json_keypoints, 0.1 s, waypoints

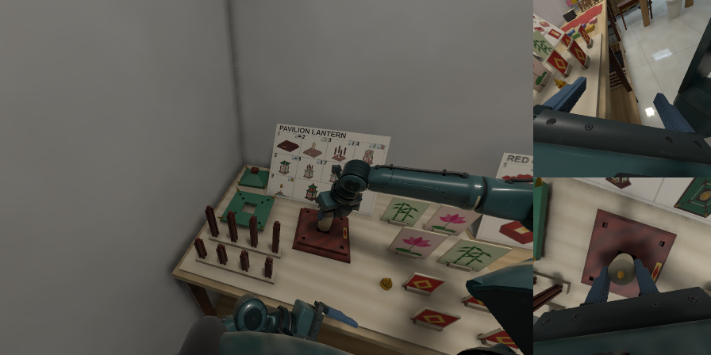R 465 -318 110, 27 0 -96, -2 -100 0, 39. L 163 -195 58, -44 -81 -39, -60 58 -55, 110. Base. Camera 113 -22 590, 76 -20 -62, -26 -97 0
{"right": {"points": [432.8, -318.2, 225.8, 465.6, -289.0, 110.4, 464.6, -347.6, 110.1]}, "left": {"points": [215.1, -97.2, 105.0, 123.7, -156.6, 22.8, 201.7, -232.5, 93.9]}, "base": [0.0, 0.0, 0.000]}

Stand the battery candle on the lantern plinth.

{"right": {"points": [431.6, -318.5, 207.3, 464.3, -294.7, 91.8, 463.4, -342.7, 91.6]}, "left": {"points": [215.5, -96.9, 104.9, 124.2, -156.3, 22.8, 202.1, -232.2, 93.9]}}
